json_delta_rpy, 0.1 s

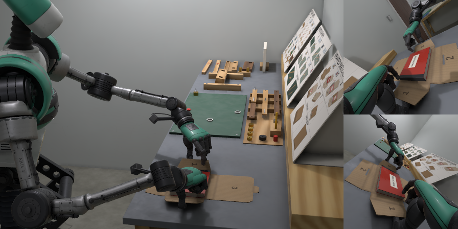R 507 -255 21, 22 26 -94, 61 72 34, 41, tips 15 9 116, 15 85 117, 6 44 74, -10 40 66, -22 39 60. L 569 -49 21, 13 -32 -94, -32 88 -34, 41, tips 15 -8 116, 15 -85 117, 6 -44 74, -10 -40 66, -21 -39 59. Base. Camera 290 -1422 724, 13 93 -35, 99 -15 -2

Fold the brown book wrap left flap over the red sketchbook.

{"right": {"position": {"x": 1.5, "y": 4.5, "z": 1.5}}, "left": {"position": {"x": -1.3, "y": -4.4, "z": 1.7}, "rotation": {"roll": 0.0, "pitch": 0.4, "yaw": 0.5}, "grip": 0.43}}
